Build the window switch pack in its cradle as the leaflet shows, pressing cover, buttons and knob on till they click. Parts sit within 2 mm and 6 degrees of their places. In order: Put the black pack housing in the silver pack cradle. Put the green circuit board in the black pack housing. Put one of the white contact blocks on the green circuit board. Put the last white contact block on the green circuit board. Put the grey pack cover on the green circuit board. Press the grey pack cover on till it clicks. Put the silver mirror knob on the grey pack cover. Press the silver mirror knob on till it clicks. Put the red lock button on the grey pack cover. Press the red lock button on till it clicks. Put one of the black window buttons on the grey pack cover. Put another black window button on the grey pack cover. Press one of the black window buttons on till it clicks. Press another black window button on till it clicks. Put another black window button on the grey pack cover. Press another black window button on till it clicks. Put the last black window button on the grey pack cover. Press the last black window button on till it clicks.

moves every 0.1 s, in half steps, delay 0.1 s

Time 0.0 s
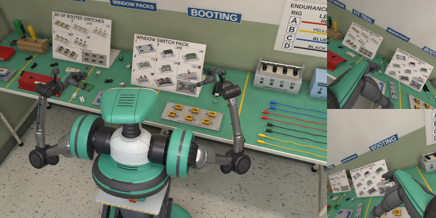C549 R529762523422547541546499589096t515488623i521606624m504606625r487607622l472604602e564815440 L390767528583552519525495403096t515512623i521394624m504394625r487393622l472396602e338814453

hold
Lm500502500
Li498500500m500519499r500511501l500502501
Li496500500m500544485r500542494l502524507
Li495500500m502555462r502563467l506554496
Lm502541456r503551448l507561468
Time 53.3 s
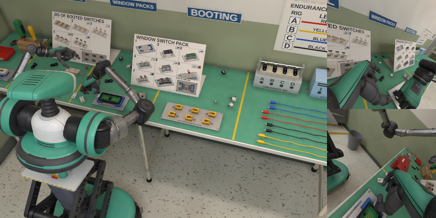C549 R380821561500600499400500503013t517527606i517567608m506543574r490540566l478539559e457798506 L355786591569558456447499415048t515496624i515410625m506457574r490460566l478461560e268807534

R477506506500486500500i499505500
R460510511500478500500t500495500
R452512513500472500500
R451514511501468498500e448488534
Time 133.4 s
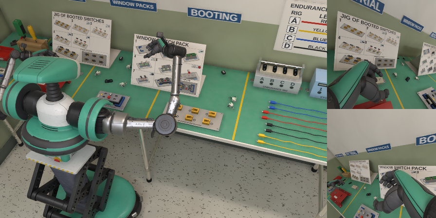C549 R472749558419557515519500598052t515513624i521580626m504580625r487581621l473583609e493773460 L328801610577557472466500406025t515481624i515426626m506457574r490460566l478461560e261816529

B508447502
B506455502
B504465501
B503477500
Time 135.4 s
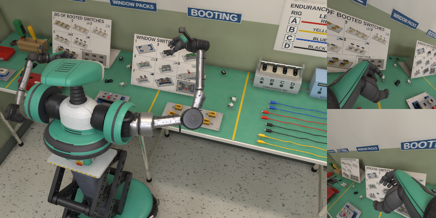C549 R493751569427568511517502599053t515513624i521581626m504581625r487582621l473584609e514774477 L348802606578557472466500406025t515481624i515426626m506457574r490460566l478461560e282816524

R496508593490498468500
R495510595489496465500
R495512595490496463500
R496516593491498461500e453448579
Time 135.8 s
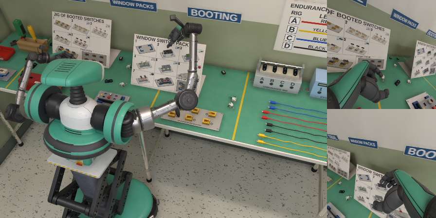C549 R493754588444583503514506599053t515513624i521581626m504581625r487582621l473584609e507767499 L348801605578557472466500406025t515481624i515426626m506457574r490460566l478461560e282816524

R495518590491498461500
R496518588491498461500
R495524586491496461500
R496536572494496465500
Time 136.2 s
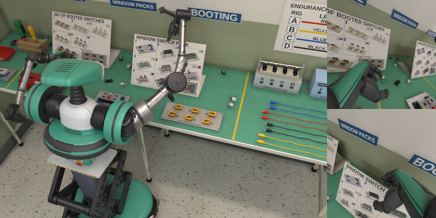C549 R493759606468594495514510599054t515513624i521581626m504581625r487582621l473584609e493756515 L348801605578557472466500406025t515481624i515426626m506457574r490460566l478461560e282816524

R495548556495498470500
R498556526498500483500
R497558501499500493500
R499552488
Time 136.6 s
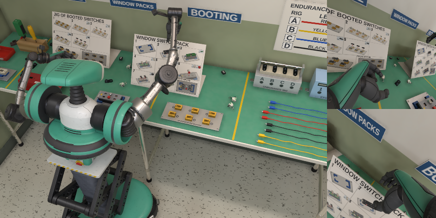C549 R492770613481598491514511598054t515513624i521581626m504581625r487582621l473584609e490759519 L348802606578557472466500406025t515481624i515426626m506457574r490460566l478461560e282816524

R498538490
R498520495
hold
hold
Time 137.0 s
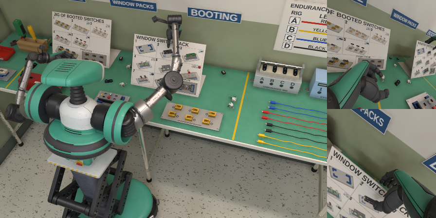C549 R492775612481598492514511598054t515513624i521581626m504581625r487582621l473584609e493763517 L348801606578557472466500406025t515481624i515426626m506457574r490460566l478461560e282816524

hold
Rt500503500i500497500m500497500r500497500l500498500
Rt500505500i500495500m500495500r500495500l500496500
Rt500505500i500495500l500496500
Rt500504500i500495500m500495500r500495500l500496500
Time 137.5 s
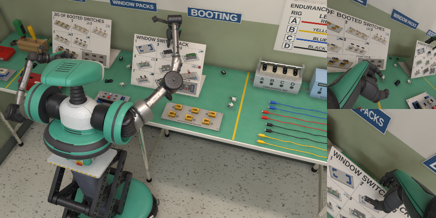C549 R492775612481598492514511598045t515517624i521577626m504577625r487578621l473580609e493763517 L348801606578557472466500406025t515481624i515426626m506457574r490460566l478461560e282816524

Rt500504500i500495500m500495500r500495500l500496500
Rt500504500i500495500m500495500r500495500l500496500
Rt500504500i500494500m500495500r500495500l500496500
Rt500504500i500494500m500495500r500495500l500496500
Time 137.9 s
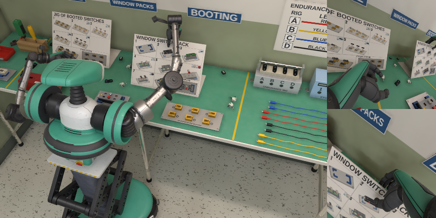C549 R492775612481598492514511598035t515521624i521571626m504571625r487572621l472576609e493763517 L348801606578557472466500406025t515481624i515426626m506457574r490460566l478461560e282816524

Rt500504500i500494500m500495500r500495500l500496500
Rt500504500i500494500m500495500r500495500l500496500
Rt500504500i500494500m500495500r500495500l500495500
Rt500504500i500494500m500495500r500495500l500495500
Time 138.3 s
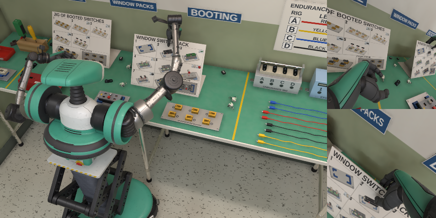C549 R492775612481598492514511598023t515525624i521563626m504565625r487565621l472570609e493763517 L348801606578557472466500406025t515481624i515426626m506457574r490460566l478461560e282816524

Rt500504500i500494500m500495500r500495500l500495500
Rt500505500i500494500m500495500r500495500l500494500
Rt500505500i500494500m500495500r500495500l500494500
Rt500505500i500494500m500495500r500495500l500494500
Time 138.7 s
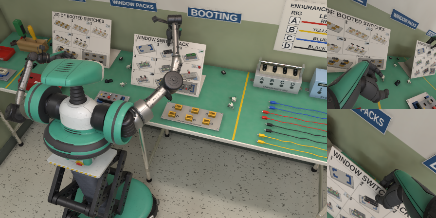C549 R492775612481598492514511598011t515531624i521556626m504559625r487559621l472563609e493763517 L348801606578557472466500406025t515481624i515426626m506457574r490460566l478461560e282816524

Rt500505500i500494499m500495500r500495500l500494500
Rt500505500m500495500r500495500l500494500
Rt499500500i500498500m500495500r500495500l500494500
Rt501513496i499493498m500498499r500493500l501492500
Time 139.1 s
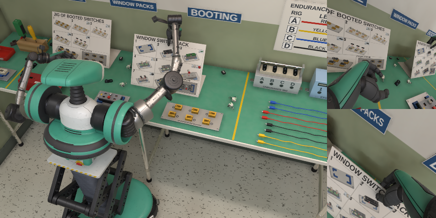C549 R492775612481598492514511598004t515533625i521552626m504553625r487553622l472556610e493763517 L348801605578557472466500406025t515481624i515426626m506457574r490460566l478461560e282816524

Rt502525490i499485494m500496497
Rt504535483i498479489m500494495
Ri498480490
Rt503534484i496479490m500496498r500499500l500499500
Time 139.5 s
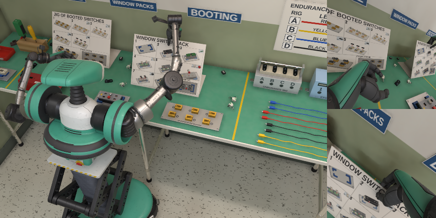C549 R492776612481598491515512598000t516537624i522551625m504549622r487548622l473550610e493763517 L348801605578557472466500406025t515481624i515426626m506457574r490460566l478461560e282816524

Rt503532485m501495498
hold
R499498497
R496492486
R491486475
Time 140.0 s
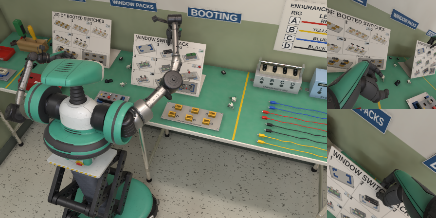C549 R492775611481598491515512598000t516537624i521552626m505549623r487547622l473549610e493763517 L348801606578557472466500406025t515481624i515426626m506457574r490460566l478461560e282816524

R486480459
R482476445e537506456
R478474434e539502453
R476472433i497478489m500494497r501495498e533502454
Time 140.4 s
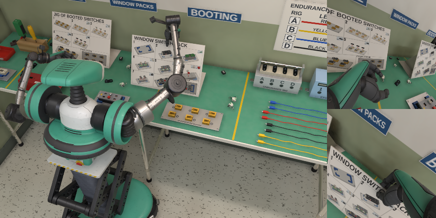C549 R489771602481598492515511598000t516538624i521551626m505549623r487547622l473549610e500764509 L348801606578557472466500406025t515481624i515426626m506457574r490460566l478461560e282816524

R481462447e519496469
R489444465e503478490
R495424484
R499420493
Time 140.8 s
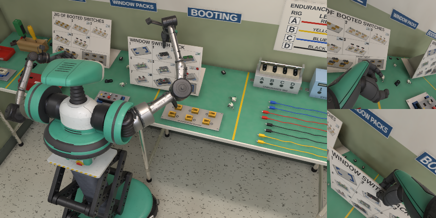C549 R486762592481598492514510598000t516538624i522551626m504549623r487546621l473549610e502760505 L348802606578557472466500406025t515481624i515426626m506457574r490460566l478461560e282816524

R512420495
R531430489
R551446480
R566464474
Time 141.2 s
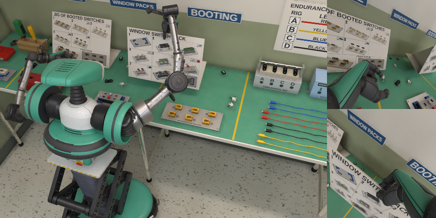C549 R490747591481598492514511598000t516538624i522550626m504549623r487546622l473549610e498752508 L348801606578557472466500406025t515481624i515426626m506457574r490460566l478461560e282816524

R574480471
R576488472
R573494473
R571498472
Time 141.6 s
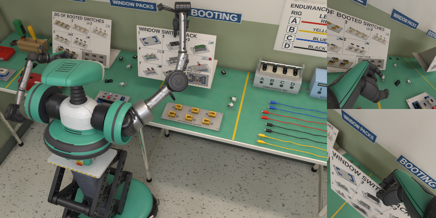C549 R505744585481598492514511598000t516538624i522550626m504549623r487546621l473549610e499750505 L348802606578557472466500406025t515481624i515426626m506457574r490460566l478461560e282816524

R565502476e507490483
R554502479
R542502484
R532502487
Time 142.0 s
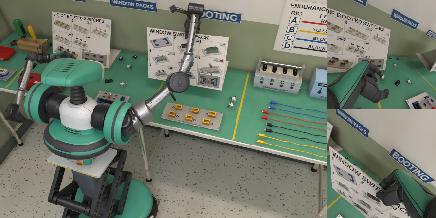C549 R518744580481598492514511598000t516538624i522550626m504549623r487546621l473549610e501749502 L348801605578557472466500406025t515481624i515426626m506457574r490460566l478461560e282816524

R517500493
hold
hold
hold
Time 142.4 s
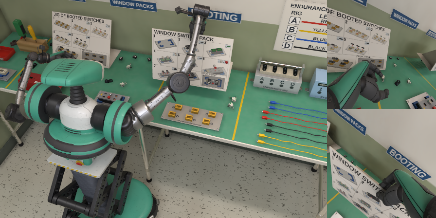C549 R521745579481598492514511598000t516538624i522550626m504549623r487546621l473549610e501748502 L348802606578557472466500406025t515481624i515426626m506457574r490460566l478461560e282816524

hold
L530492516501496503500
L562486533502492505500
Rt502531485 L586482543503490511500
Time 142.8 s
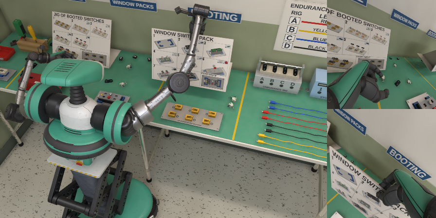C549 R521745579481598492514511598000t516538624i522550626m504549623r487546621l473549610e501748502 L352801608577558474468500405025t515481624i515426626m506457574r490460566l478461560e282813528

L597480547504486514500
L601478549505482516500
L600476551505480516500e539466584
L602476552505480516500e568490590
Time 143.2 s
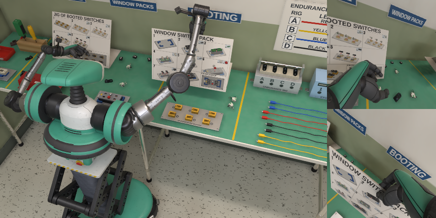C549 R521745579481598492514511598000t516538624i522550626m504549623r487546621l473549610e501748502 L371797618573566482477499403024t515481624i515426626m506457574r490460566l478461560e285803544

L604478551504480518500
L604478551504478518500
L604476548504478518500
L599476543504480518500
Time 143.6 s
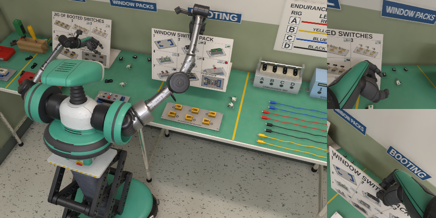C549 R521745580481598492514511598000t516538624i522550626m504549623r487546621l473549610e501749502 L392794630566575493491499400024t515481624i515426626m506457574r490460566l478461560e305802562

L589478541502482517500
L574482535502486513500
L558488526502490510500
L533492515502494505500
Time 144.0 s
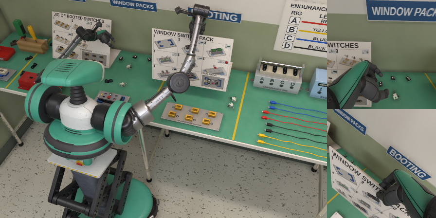C549 R521745579481598492514511598000t516538624i522550626m504549623r487546621l473549610e501749502 L408790638559581500502499400024t515481624i515426626m506457574r490460566l478461560e323797571

hold
hold
hold
L529518504500498500500
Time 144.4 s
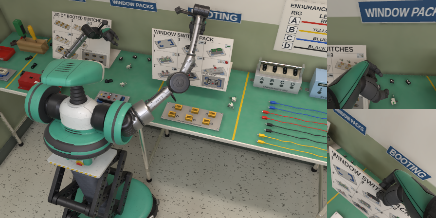C549 R521745579481598492514511598000t516538624i522550626m504549623r487546621l473549610e501749502 L411789640557582502504500400024t515481624i515426626m506457574r490460566l478461560e325796572

L560538511500496500500
L583552514500494500500
Ri497478489m501494497r502496497 L591556516502492501500
L594560516503492499500
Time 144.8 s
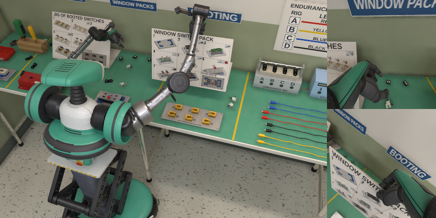C549 R521745579481598492514511598000t516538624i522550626m504549623r487546621l473549610e501749502 L424798642557582503506499400024t515481624i515426626m506457574r490460566l478461560e337798572

L592562515501490498500
L589566515500490500500
Rt502531485r500498499 L587570515502490501500
L578570512503492499500
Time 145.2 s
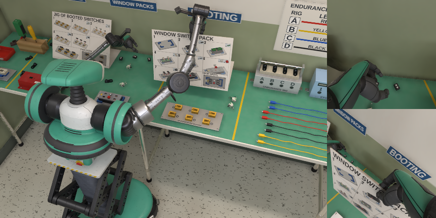C549 R521745579481598492514511598000t516537624i521550626m505548623r488545621l473549610e501749502 L442811646557582506512499401024t515481624i515426626m506457574r490460566l478461560e354798570

L562564510503494499500
L542556506e546492486
L525548504
L510532503
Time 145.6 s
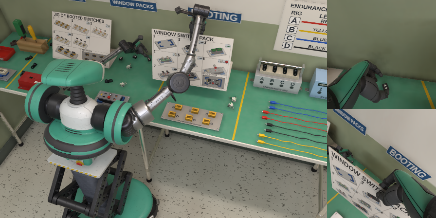C549 R521745579481598492514511598000t516537624i521550626m505548623r488546621l473549610e501748502 L454824648556582509515500401024t515481624i515426626m506457574r490460566l478461560e364797567

L503520499500498500500
L500508500
hold
L498500499
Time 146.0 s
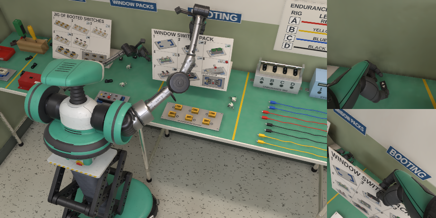C549 R521745579481598492514511598000t516537624i521550626m505548623r488546621l473549610e501749502 L455828649556582509516500401024t515481624i515426626m506457574r490460566l478461560e365797566

hold
hold
hold
L495496493
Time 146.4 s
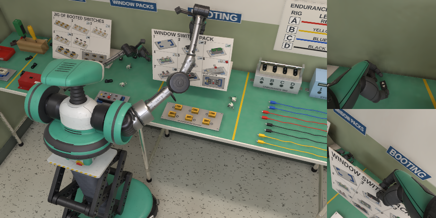C549 R521745579481598492514511598000t516537624i521550626m505548623r488546621l473549610e501748502 L455828649556582509516500401024t515481624i515426626m506457574r490460566l478461560e365798566

L491494486
L490496488
hold
hold
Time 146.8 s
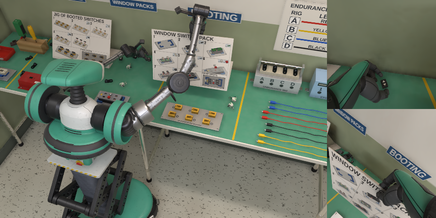C549 R521745579481598492514511598000t516537624i521550626m505548623r488546621l473549610e501748502 L454828647556582510516500401024t515481624i515426626m506457574r490460566l478461560e362800567

hold
hold
hold
L504506502
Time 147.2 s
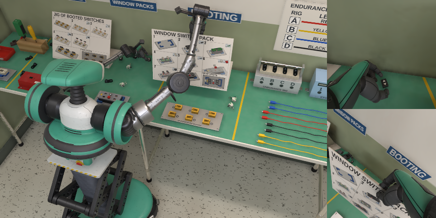C549 R521745579481598492514511598000t516537624i521550626m505548623r488546621l473549610e501748502 L454828647556582509516500401024t515481624i515426626m506457574r490460566l478461560e362799567

L506514506
L506518506
L505518503
L503514499
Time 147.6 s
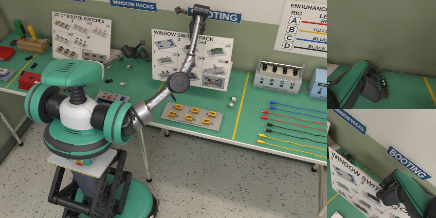C549 R521745579481598492514511598000t516537624i521550626m505548623r488546621l473549610e501748502 L455831648556582509516500401024t515481624i515426626m506457574r490460566l478461560e365799566

L498512499
L498508499
L500508500
hold
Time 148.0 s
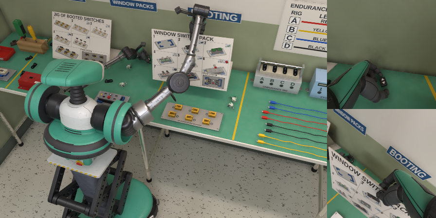C549 R521745579481598492514511598000t516537624i521550626m505548623r488546621l473549610e501748502 L455833648557582509516500401025t515481624i515426626m506457574r490460566l478461560e365800565

hold
L500504500500500500500
hold
Rm500494496 Lt499497500i499503500
L500496500t500495500i500505500
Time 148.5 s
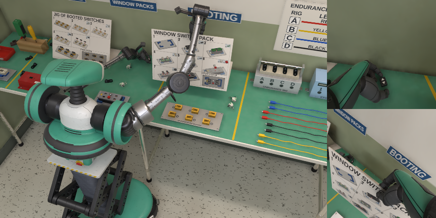C549 R521745579481598492514511598000t516537624i521550626m505548623r488546621l473549610e501749502 L455833648557582509516500401025t515481624i515426626m506457574r490460566l478461560e365800565

L500490500i500506500
L500490500t500495500i500506500
Lt500496500i500506500
Lt500496500i500506500
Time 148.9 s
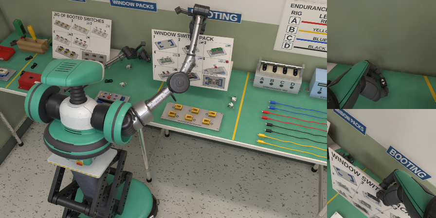C549 R521745579481598492514511598000t516537624i521550626m506549622r488546621l473549610e501748502 L455832648557582509516500401016t515475624i515432626m506457574r490460566l478461560e365799565

Lt499496500i500506500
Lt500499499i500503499
L498496499t500494499i501507498m500500499r500500499l500500499
L498478499t501488497i502512496m500500497r500500497l501500497
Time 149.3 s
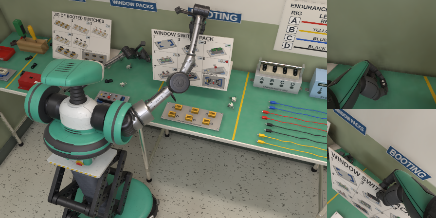C549 R521745579481598492514511598000t516537624i521550626m506549622r488546621l473549610e501748502 L455832648557582509516500401013t515474624i515436626m506457574r490460566l478461560e365799565

L498456499t501484496i502514496
L494432499m500500497r500500497l501499497
L490418497i502514496m500500497r500500497l501500497
L484406496m500500497r500500497l501500498e481470519
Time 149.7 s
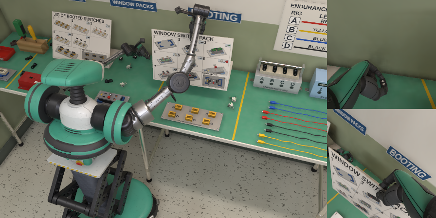C549 R521745579481598492514511598000t516537624i521550626m506549622r488546621l473549610e501748502 L454822648557582509516500401011t515472624i515437625m506456571r490460563l479460556e363796567

L477402492500502500500i502515495m500500497r500500497l500500498e475470521
L465402488e467476519
L456406486500504500500t502485496m500500497r500500497l500500498e462480516
L442416481498506499500e450488517
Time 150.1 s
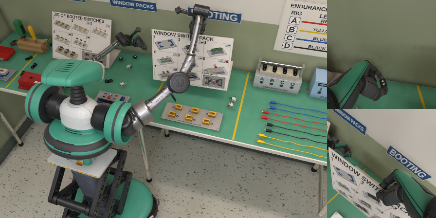C549 R521745579481598492514511598000t516537624i521550626m506549622r488546621l473549610e501749502 L449802646557582509516500401011t515472624i515437625m507456568r491460560l479460554e357791571

L431424477500506500500m500500497r500499498l500499498e441494514
L418440475500506500500e433504512
R498496499t503530485m499493496 L413452472500506500500e426508508
L407470471497508501500i502514496m500499498r499499499l500499499
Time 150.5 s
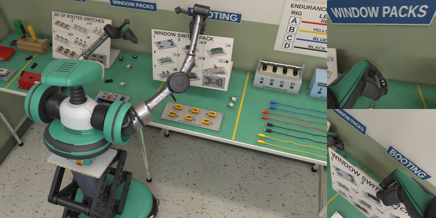C549 R521745579481598492514511598000t516537624i521550626m506549622r488546621l473549610e501749502 L434788641557582508512501401011t516473624i515437625m507456564r491459558l479460552e343792574

L403478469497508501500
L400490467498508499500
L401498468498506499500r500499499
L408504469500506500500
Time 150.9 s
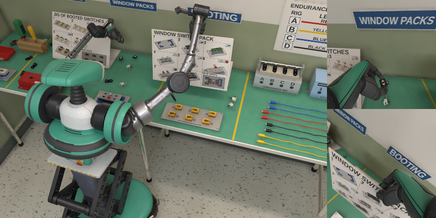C549 R521745579481598492514511598000t516537624i521550626m505548622r488546621l473549610e501749502 L414784634558581505507501400012t516472624i515437626m507455563r490459557l478459551e326796572

L419506473
L433508478497504501500
L448508484497504501500
L469506490
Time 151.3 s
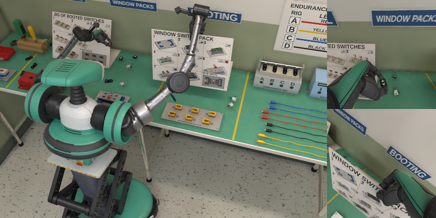C549 R521745579481598492514511598000t516537624i521550626m505548622r488546621l473549610e501749502 L399785629558582503504500400011t516472624i515437626m507455563r490458556l478459551e313799567

L488502496
hold
hold
R489496503
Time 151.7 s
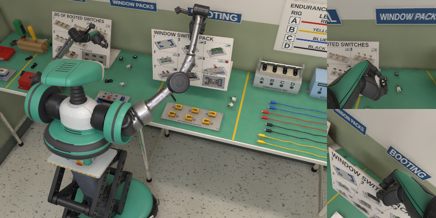C549 R521745579481598492514511598000t516537624i521550626m505548622r488546621l473549610e501749502 L396786628558582502504500400011t516472624i515437626m507455563r490458556l478459551e312799566

R477494506
R462492512
R456492515
R448494518
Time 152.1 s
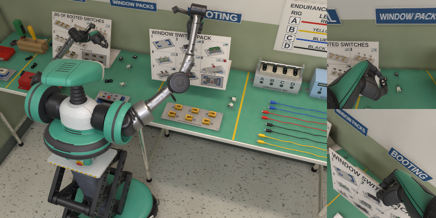C549 R516744581481598492514511598000t516537624i521550626m505548622r488546621l473549610e500749503 L397786628558582502504500400011t516472624i515437626m507455563r490458556l478459551e312799566

R442494519
R440496520
R437498521e493500510
R437502521e495500509 Le496494500
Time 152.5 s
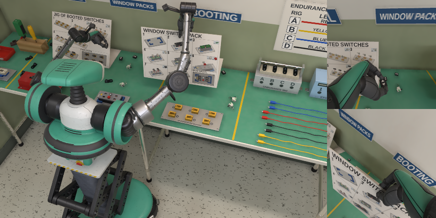C549 R504744586481598492514511598000t516537624i521550626m505548622r488546621l473549610e499750505 L396786628558582502504500400011t516472624i515437626m507455563r490458556l478459551e312799566

R440504520
R442510519
R445522518
R456532515
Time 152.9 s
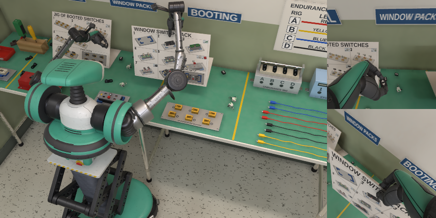C549 R491746590481598492514511598000t516537624i521550626m505548622r488546621l473549610e498752508 L396786628558582502504500400011t516472624i515437626m507455563r490458556l478459551e311799566

R467538512
R484540505
R493534501
R499526497
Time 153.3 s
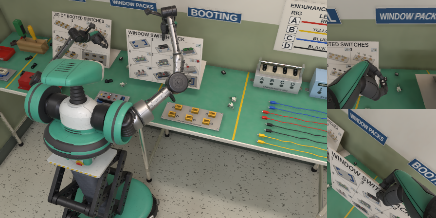C549 R486754592481598492514511598000t516537624i521550626m505548622r488546621l473549610e500758507 L396786628558582502504500400011t516472624i515437626m507455563r490458556l478459551e311799566

R499518497
R498508499
hold
hold
